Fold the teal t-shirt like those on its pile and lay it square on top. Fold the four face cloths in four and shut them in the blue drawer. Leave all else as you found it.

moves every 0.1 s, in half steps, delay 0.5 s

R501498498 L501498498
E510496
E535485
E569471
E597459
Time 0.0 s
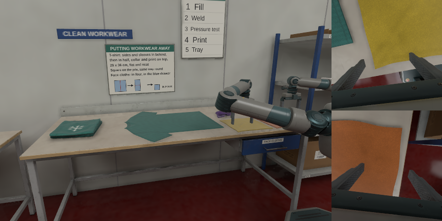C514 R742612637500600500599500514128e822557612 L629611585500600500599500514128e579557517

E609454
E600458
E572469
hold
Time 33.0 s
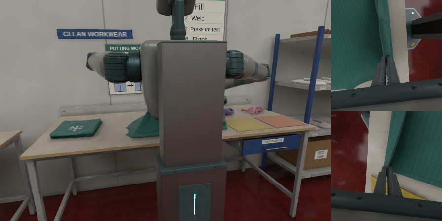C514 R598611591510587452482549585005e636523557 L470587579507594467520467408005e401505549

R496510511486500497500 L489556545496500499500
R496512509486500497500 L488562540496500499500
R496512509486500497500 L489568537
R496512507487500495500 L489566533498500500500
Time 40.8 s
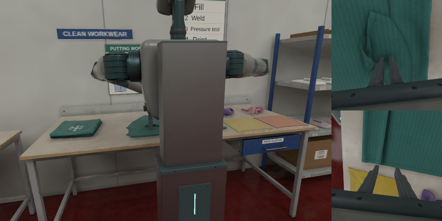C514 R593597616504599483480517596046e637514557 L470620590500600500520500402014e404516550

L490500539e517504507
L489500545e519504508
L486498548502500500500
L488498549502500500497
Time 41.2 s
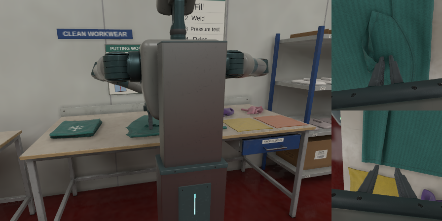C514 R593597616504599483480517596046e637514557 L470620593500600500520500402014e405516550

L486498548
L487498546
L487496544
L487494544502500500506
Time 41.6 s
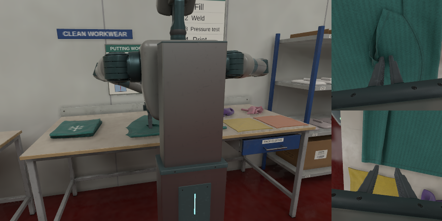C514 R593597616504599483480517596046e637515557 L468620600500600500520500402014e408517552

L488488542
L486480542502500500507
L486470538
L487464536500500500508e523488509
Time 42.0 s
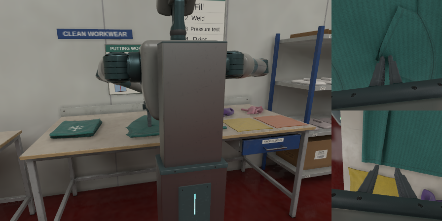C514 R593597616504599483480517596046e637515557 L466620609500600500520500402011e411518553

L488460532e521486508
L488458528500500500508e517482505
L487458522
L491460516502500500503
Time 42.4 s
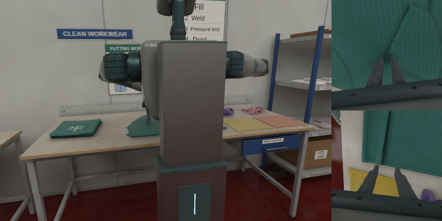C514 R593597616504599483480517596046e637515557 L464617616500600500520500402019e414519554

L492466511
L495474507
L496484501
hold
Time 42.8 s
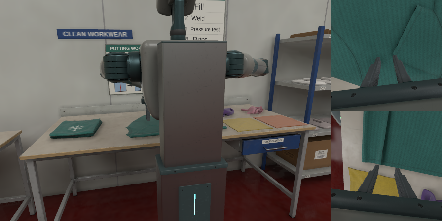C514 R593597616504599483480517596046e637514557 L463611622500600500520500402035e416515555

L498496498
hold
hold
B502501500
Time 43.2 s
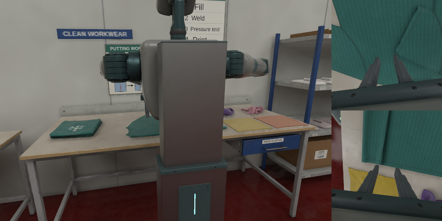C514 R593597616504599483480517596046e637514557 L462606623500600501520501402038e416513555

B509501500
B518502501
B528502502
B536503502
B542503502
B546504502
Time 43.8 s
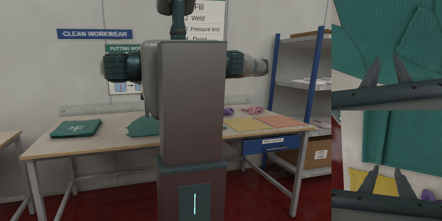C514 R593597617504599483480517597046e637514559 L462606624500600501520501402038e415513557

B548504502
B548504502
B545503503
B541503503
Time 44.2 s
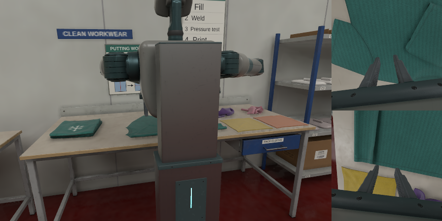C514 R589598630504599483480517596046e632515573 L457606636500600501521501402038e411513570

B535503502
B528502501
B518501501
B508501501
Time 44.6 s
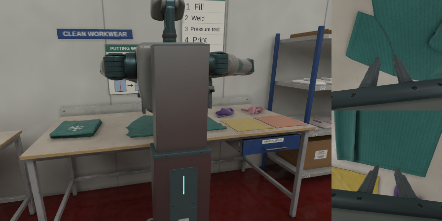C514 R582597650504599483479517596046e626514593 L451606656500600501521501402038e405513589

hold
hold
hold
hold
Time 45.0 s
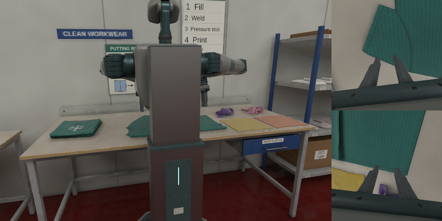C514 R578598664504598483478517596046e623514606 L446606669500600500522500402038e401513600

hold
hold
hold
hold
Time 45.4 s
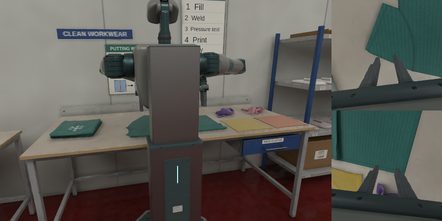C514 R577597664504599484478517596046e622514606 L446605669500600501522501402038e401513600

hold
hold
R501504504502500500497 L503500507
R506512511504500501500 L505500515
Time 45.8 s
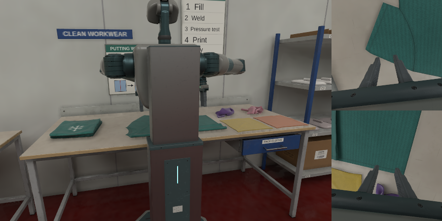C514 R577598665504598483478517596046e622514606 L446606670500600500522500402038e401513600

R512524521508500502500 L510504529
R514534530510502502500 L512510539500502500500
R517546534514502503500 L515518544
R517554534516502503500 L515528544
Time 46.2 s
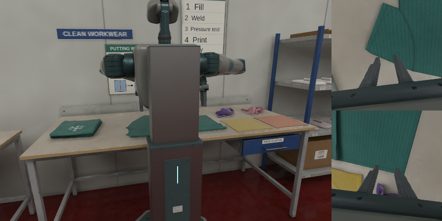C514 R577597665504599483478517596046e622515606 L446606669500600501522501402038e401513600

R514562528518502504497 L513536536
R510562521518502504500 L509540526502502500500
R506558511516502503500 L505542515
R501552504 L501542506
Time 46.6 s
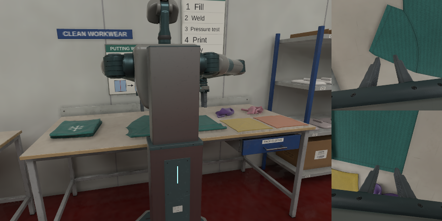C514 R579602669503599487479513597043e622517606 L447607675500600500522500402038e410517603

R498542500506500501500 L500538500
R498532500 L498532498500500500500
R498518498
L499508496
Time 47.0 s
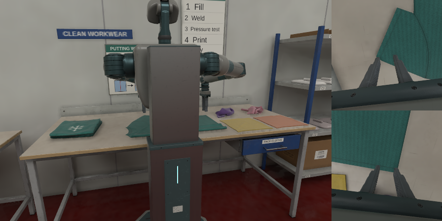C514 R582613674501600496480504598040e623522604 L450614681500600500521500402038e421524604

hold
hold
hold
hold
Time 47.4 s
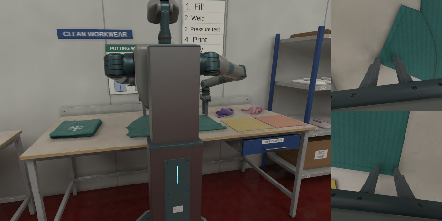C514 R582620674500600500480500598040e623525604 L450620682500600500520500402038e425528604

hold
L499496496
L499496494
hold
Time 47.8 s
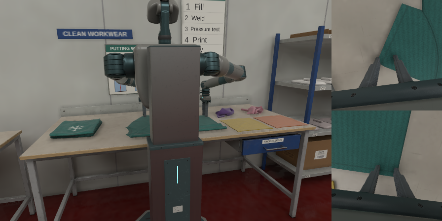C514 R582621674500600500480500598040e623526604 L450621682500600500520500402038e425529604

L499496494
hold
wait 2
R498500498 L499500496
R498502498 L499502496
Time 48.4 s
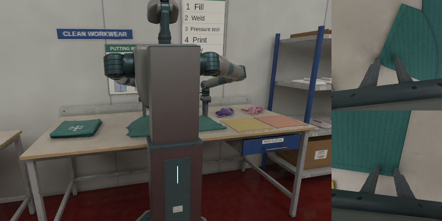C514 R582621674500600500480500598040e623526604 L450621682500600500520500402038e425529604

R498504498 L499506496
R498506498 L499506496
R498506498 L499506496
hold
L499506496
R498504498
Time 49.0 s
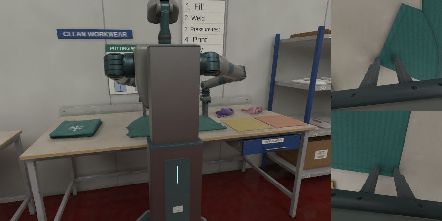C514 R582622674500600500480500598040e623526604 L450622682500600500520500402038e425529604

hold
R498504498500500500492 L499504494500500500492
R499504496 L500504492
R499504494500500500495 L500504490500500500495
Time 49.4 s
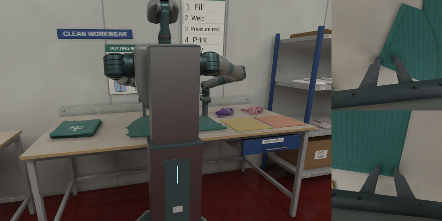C514 R582622674500600500480500598040e622526604 L450622682500600500520500402038e426529604

R500504492 L500504490
R500504490502500500494 L499504487500500500495
R501504488 L501504488
R501504488500500500496 L499504487500500500495
R501504488 L501504488
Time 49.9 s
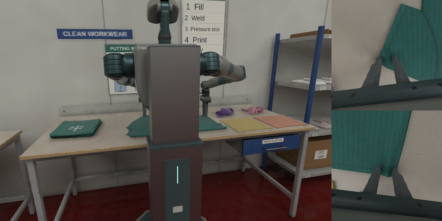C514 R582622674500600500480500598029e623526604 L450622682500600500520500402027e425529604

R503504488500500500494 L499506487500500500495
R503504488 L501504488
R503504488500500500496 L501504488500500500496
R501504488 L501506486
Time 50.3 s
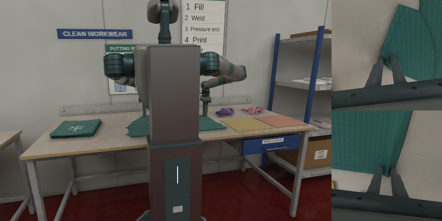C514 R582622673500600500480500598019e624526603 L451622681500600500520500402018e423529604

R500504490498500500497 L501506488498500500497
R501504488 L499504487
R501504488 L499504487
L499506487
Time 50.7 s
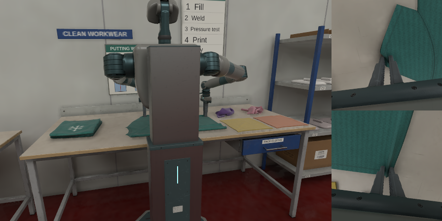C514 R582622672500600500480499598010e625526602 L451622680500600500520500402009e421528603

R502506492
R501506494500500500490 L500504492500500500490
R501504494 L499504494
hold
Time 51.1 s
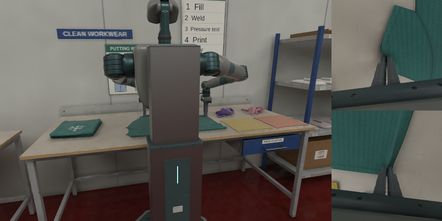C514 R583622671500600500480500598006e625526602 L451622679500600500520500402005e419528603

hold
hold
R501506494 L497506495
hold
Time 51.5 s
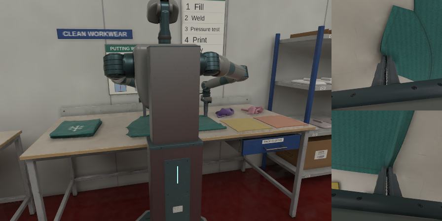C514 R583622670500600500480500598004e626526601 L451622678500600500520500402004e418528603

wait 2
R501502496 L500494492
R501498494500500498500 L501482488
R502492492502500498500 L499464484
R502486490504500499500 L500444480
R500478490506500501500 L502428472
R500472490506500501500 L505422466
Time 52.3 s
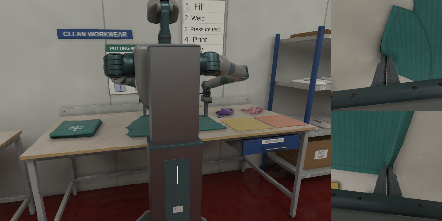C514 R583622670499600500480500598004e626526601 L451622678500600500520500402004e418528603

R500472490506500501500 L506422462e462448494
R503474488506500501500 L507426460e468448495
R501478488 L507430457
R501480486506500501500 L508436453
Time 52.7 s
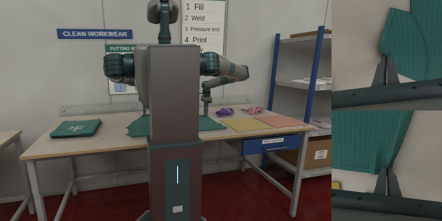C514 R583621669500600502480498598004e628525600 L451616676500600500520500402004e412522603

R501482486506500501500 L509442451
R501482484508498502500 L507448448500500500500
R503484484512500503500 L510452445504500501500
R504486482514500503500 L511456441506500501500e467462485
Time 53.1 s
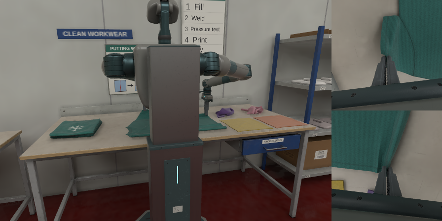C514 R583616668499600505480495598004e631523597 L453603670500600501520501402004e404512601

R503488478516500503500 L512458435508500502500e465460482
R503486478518500504500 L513462429508500502500e469460483
R503486476518500504500 L514464425508500500500
R503488476518500504500 L515466421506500501500
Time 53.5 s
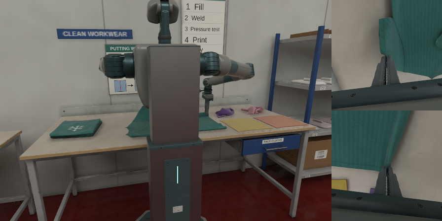C514 R584614666499600509480491598004e635521593 L454594662500600501520501402004e397506599

R505490477518500504500 L515472419506500501500
R503492476518500504500 L515474421508500502500
R503494476518500504500 L515482421508502502500
R503494476518500504500 L515488423508500502500
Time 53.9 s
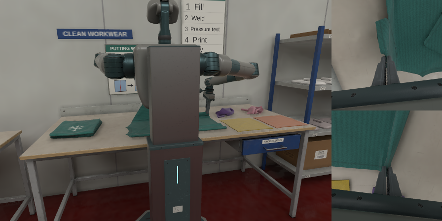C514 R585612663497598518480482596004e640520587 L456587651498600506520507402004e391498596

R503496476516500503500 L515496423510500502500
R503498478516500503500 L516504426510500502500e498490498
R503500478518500504500 L514514425512500503500
R503502478518500504500 L514520425512500503500
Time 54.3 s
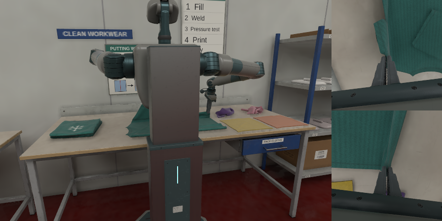C514 R585611659495596528481472594004e645520580 L459582638498599511520512403004e386494593

R503504478518500504500 L515526423512500503500
R503502478518498504500 L517530424512500503500
R503504478518498504500 L516534426512500503500
R504504480518500504500 L515538430514500503500
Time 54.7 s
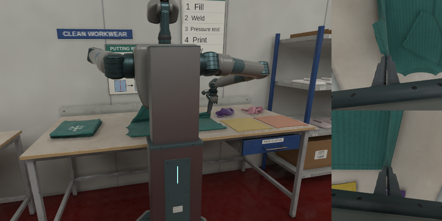C514 R586610655493593537481463591004e649519574 L462582626497598517520518404004e385492592

R502506480518500504500 L512538433514500503500
R502506482518500504500 L512542435514500503500
R502506482516500503500 L511542441512500503500
R501508484516500503500 L510546443510500502500
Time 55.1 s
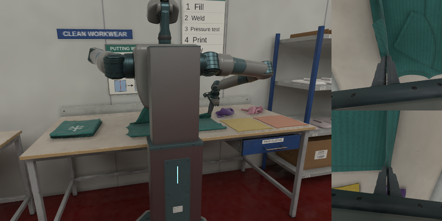C514 R587611652491588546482453586004e652519568 L464586613495597525520525405004e387495594

R501508486516500503500 L509548447508500502500
R501510486516500503500 L509554449508500502500e546564516
R501512486514500503500 L509560451508500502500e546570514
R501512486514500503500 L510562453510500502500
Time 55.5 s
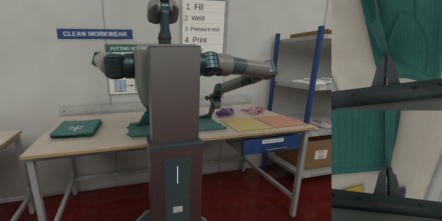C514 R587613649490583555483444581004e654519563 L466593602494594533519533408004e393503597

R501512488514500503500 L509562459508500502500
R500510490512500503500 L506556464508500502500
R500508492510500502500 L504546472506500501500
R499506494508500502500 L502534480
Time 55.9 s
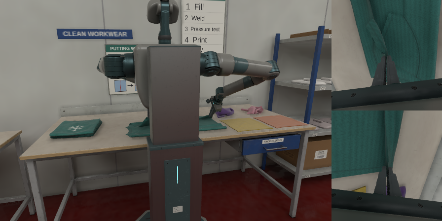C514 R588614647488578562484437576004e655519561 L468602594492592537519538409004e401514600

L501520488
R499500496
hold
hold
